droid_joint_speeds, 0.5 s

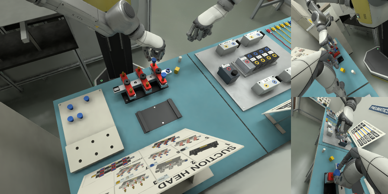R joints 123 35 -114 130 40 -23 88, 430 143 120, 1 3 -100, 34 94 4, 11, tips 15 31 134, 17 68 135, 7 48 68, -11 47 60. L joints -2 90 25 133 126 -75 -34, 393 354 152, 0 0 -100, -18 98 0, 28, tips 15 -20 122, 16 -82 123, 7 -47 80, -11 -43 71. Torso joints 629. Base. Camera 911 -21 642, -50 13 -86, 25 97 0

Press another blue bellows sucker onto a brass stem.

[0.15, 0.17, -0.09, 0.08, 0.12, 0.14, -0.11, 0.76, -0.003, -0.022, 0.001, 0.000, 0.023, 0.003, 0.000, -0.004, 0.018, 0.002, -0.006, 0.016, 0.01, 0.00, 0.00, 0.00, 0.00, 0.00, 0.00, 0.73, 0.000, 0.000, 0.000, 0.000, 0.000, 0.000, 0.000, 0.000, 0.000, 0.000, 0.000, 0.000, 0.000, 0.000, 0.000, 0.000]
